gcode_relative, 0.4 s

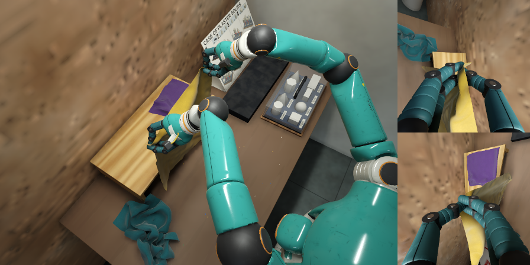R 620 -256 486, 68 2 -73, -73 -2 -68, 0, tips 0 -4 142, 12 -2 144, -12 6 147. L 616 46 448, 64 38 -67, 75 -13 65, 0, tips 0 -1 143, 12 -6 147, -12 -2 147. Base. Camera 278 268 1121, 31 -41 -86, -83 -55 -4

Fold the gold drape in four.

T1 G91 G1 X-0.5 Y-1.0 Z-3.0 A0.0 B0.3 C0.0 S0.0
T2 G91 G1 X-0.5 Y-0.5 Z-3.0
